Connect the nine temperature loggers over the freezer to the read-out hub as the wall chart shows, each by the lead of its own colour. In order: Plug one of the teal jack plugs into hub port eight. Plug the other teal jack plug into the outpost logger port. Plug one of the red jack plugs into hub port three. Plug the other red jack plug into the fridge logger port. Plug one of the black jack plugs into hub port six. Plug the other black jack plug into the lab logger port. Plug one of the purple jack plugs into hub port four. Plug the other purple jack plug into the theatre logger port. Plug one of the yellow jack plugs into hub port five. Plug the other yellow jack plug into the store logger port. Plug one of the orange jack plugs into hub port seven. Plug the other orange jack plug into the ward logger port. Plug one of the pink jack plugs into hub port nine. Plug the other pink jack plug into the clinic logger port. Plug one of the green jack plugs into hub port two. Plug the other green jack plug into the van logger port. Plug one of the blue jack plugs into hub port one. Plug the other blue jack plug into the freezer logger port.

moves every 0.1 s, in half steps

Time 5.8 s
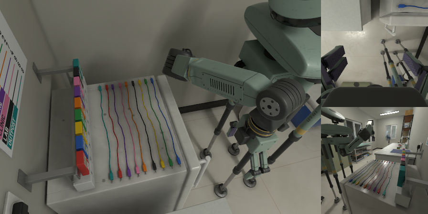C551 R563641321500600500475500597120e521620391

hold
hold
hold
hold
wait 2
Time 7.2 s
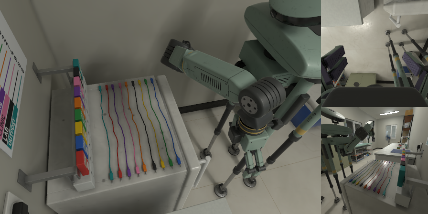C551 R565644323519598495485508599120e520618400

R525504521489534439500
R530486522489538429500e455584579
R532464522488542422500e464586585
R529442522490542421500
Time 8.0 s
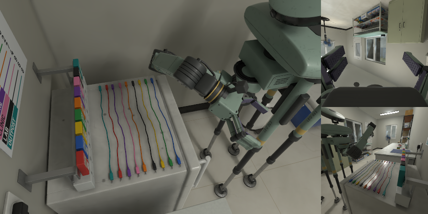C551 R573619332581530450553497585120e509652432

R468382518499536416500e513556572
R451378521500534414500e517550564
R434378524500532413500e520546565
R422388526502528413500e525534564
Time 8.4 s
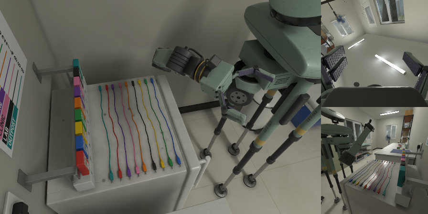C551 R562593336570482430559459570120e512661447

R407392529502526411500
R398408532502524413500
R386420534502524411500
R379436536503522409500
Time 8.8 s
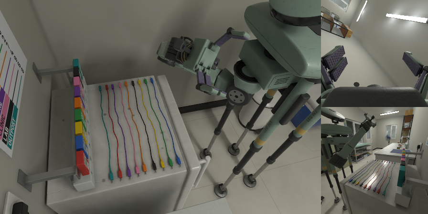C551 R539575343533450420533427560120e519663460

R375452536501520409500
R375472536500518413500
R373490537502518411500
R379508538502518411500
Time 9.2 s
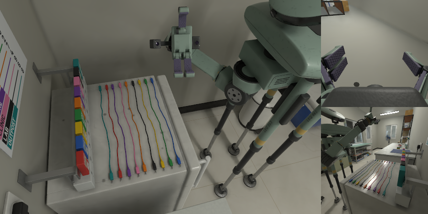C551 R512570351487445418487419557120e530658473

R387526540500518411500
R395546539502518411500
R405562539502520411500
R419574542502522413500
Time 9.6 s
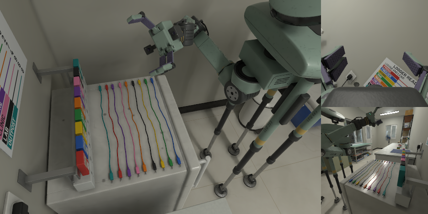C551 R491580360446468422447441561120e546644483

R433590544504524411500e608402522
R452598548504526411500e570438509
R472608550506526412500e534470502
R494616552510528412500e508488500
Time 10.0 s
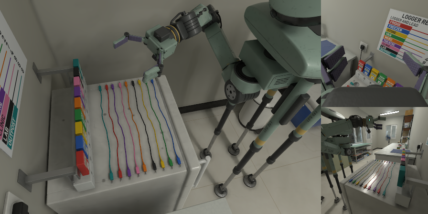C551 R482602371426513434433479571120e561631487

R518616558514530415500e503490496
R541612563517532418500e501486492
R560604568521534420500e498484489
R578592572524536425500e488486488
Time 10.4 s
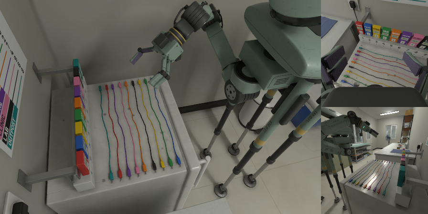C551 R492626385435562456448506585120e562630486

R592578576530536428500e492478486
R590558574532532439500e489478484
R581538566530526451500e486484485
R564520551523520464500e486490487
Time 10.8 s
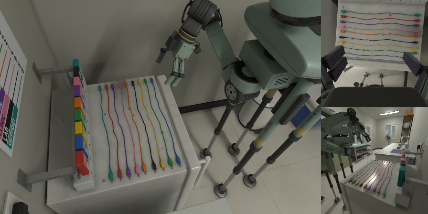C551 R511637400460590483470504595120e560628484

R543510532517514477500e488492490
R523504517510508488500
hold
R500500502503500496500
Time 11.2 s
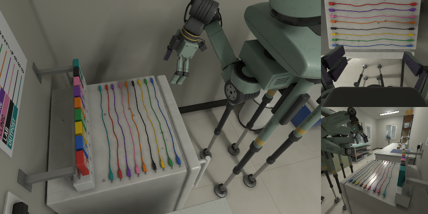C551 R515638404466594491475500597120e559627483

hold
R498500500500500500500
R500500498
R500500500500502500460
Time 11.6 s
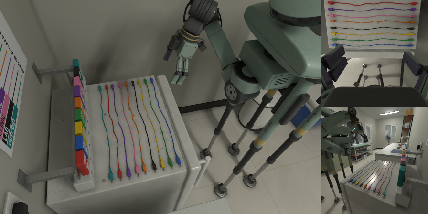C551 R515638404467594491475500597120e559626483

R489506504500506500460
R476514510500512500460
R453530522500524498460
R431542532500536498460
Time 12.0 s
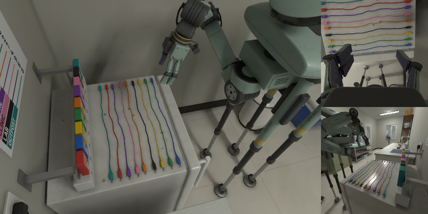C551 R508642407467594496488500599092e559626483

R413552539500546498460e484508497
R398560544500554498460
R394564547500558498460e468508486
R393562549500558500460e459514482
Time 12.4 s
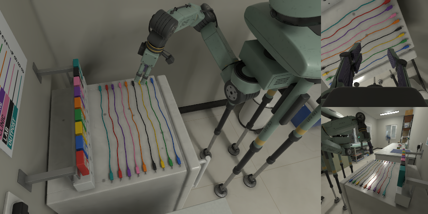C551 R487655417471595509528500596055e554628481

R391564549498558500462e453516479
R389566548498558500500e450512472
R391564549500556500500e447514468
R389564550498558500500e440520462
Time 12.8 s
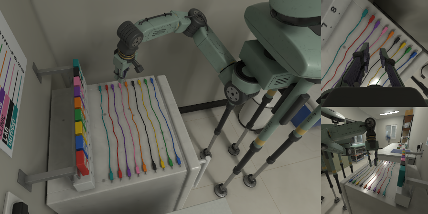C551 R463669427479596519565499576021e543631475

R389564548498558500500e435526455
R391566549498558500500e432532449
R400560544500552502500e439532448
R416550537500544502500e443530447
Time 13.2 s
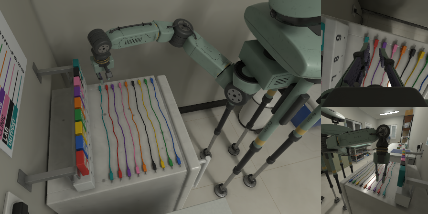C551 R441682437490597524590499544021e529637465

R438536527500532502500e459516456
R460522517499520504500e477506471
R480510508501510504500
hold
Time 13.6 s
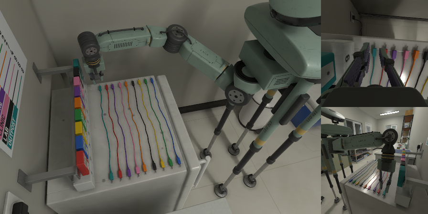C551 R434686441492597525595500531021e522640457

R498500500500500502500
hold
hold
hold
R501508496500502500500
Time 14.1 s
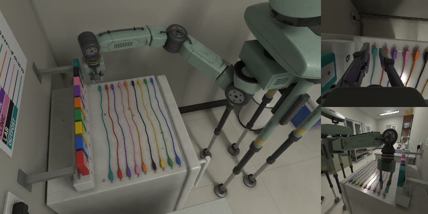C551 R434686441492597525595500531021e523640457

R503518493500504500500
R505530487500506500500
R505538483500508500500
R505538483500506500500
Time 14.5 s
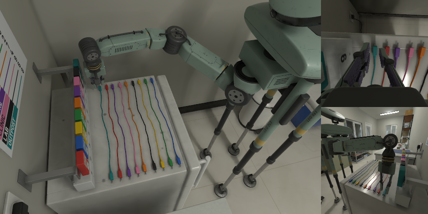C551 R435692438493597525596500527021e522643458

R505534485500504500500
R504522491
R503512494500502500478
R501506496
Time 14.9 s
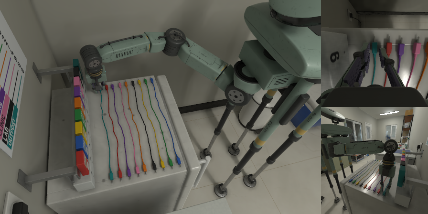C551 R436697436493597525597500525021e521645458

hold
hold
hold
hold
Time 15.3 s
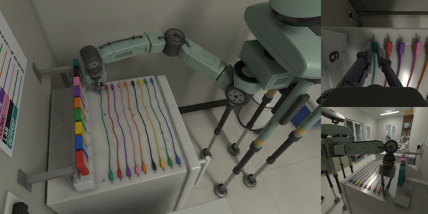C551 R435697435493597525597500525011e521645458

hold
hold
R502492500500498500500
R502482500500494500500e504486501
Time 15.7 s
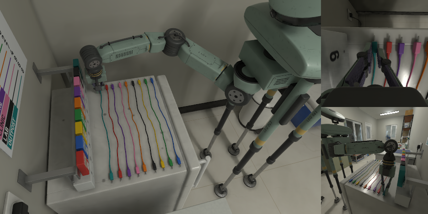C551 R436696435493597525597500526011e521645458

R505472497500484500500e509478504
R509466496500472500500
R514462492500456500500
R518460489500444500500
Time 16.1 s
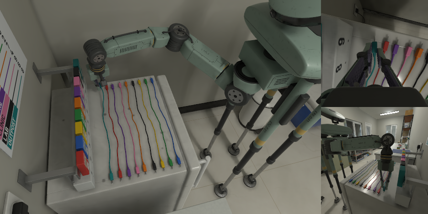C551 R438689434487596523587500550011e525641461

R521462488500436498500e531484532
R521466488498432498500e531486532
R521472488498430498500e531494532
R518478489500430500500e529504532
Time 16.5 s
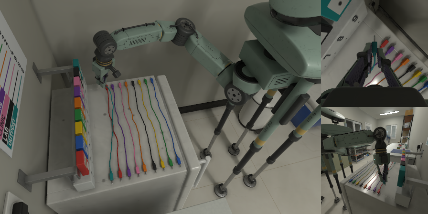C551 R442682431478597513551500586011e532638468

R518488489500430500500e525512531
R516500489500430500500e521520530
R512514490500432500500e515526527
R506524489500436500500e507532520
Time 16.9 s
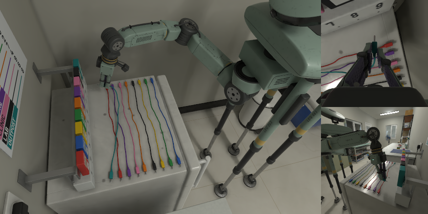C551 R445683429474596501502500600011e536642475

R493532484500448498500e493532505
R477534479498460498500e483530493
R464532477500476500500
R461526480500488500500
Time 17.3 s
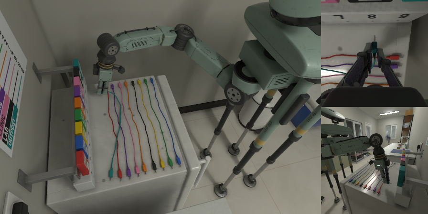C551 R440690425475597494477500597011e533648474

R468516488
R479506494500500502500
hold
R498500500
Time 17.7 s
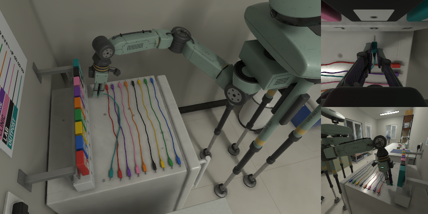C551 R436691423475597494476500597011e529650470

hold
hold
R491498496
R483498495
R481500494
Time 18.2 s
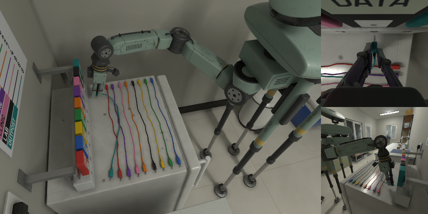C551 R434691423475597493476500597011e528650469

R481502494
R481502494500500502500
R479502494501500504500
R481502494
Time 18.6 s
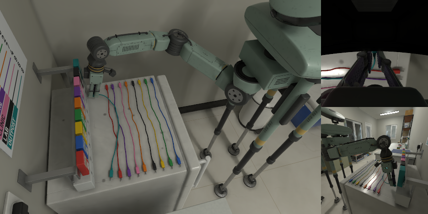C551 R431691422475597494476500597011e525651466

R481502494499500506500
hold
hold
R496502499500500502500e500492500
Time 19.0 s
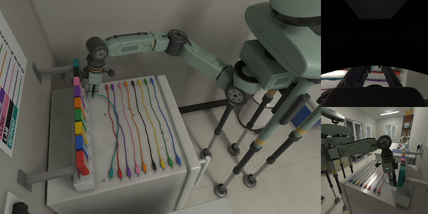C551 R430691422475597494476500597011e525651465

R502500502500500500500
hold
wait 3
R502500502
hold
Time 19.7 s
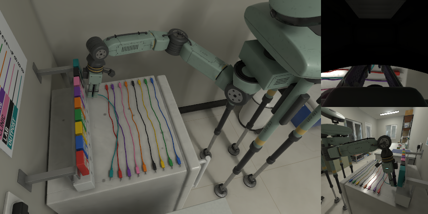C551 R430691422475597493475500597011e525650466

R504500503
hold
hold
R498500502500500500500
R494500499500500502500
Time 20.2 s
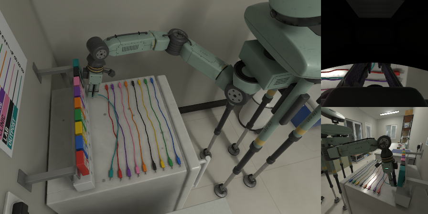C551 R430691422474596493475500597011e525650466

R492500499
hold
R496500501
R498500502500502500500
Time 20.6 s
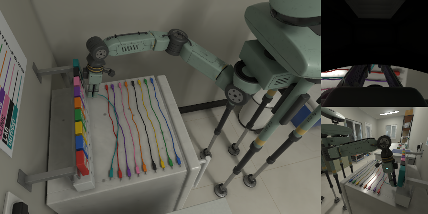C551 R430691422475596493475500597011e525650466

hold
R498500502
hold
hold
R500500500500500500500
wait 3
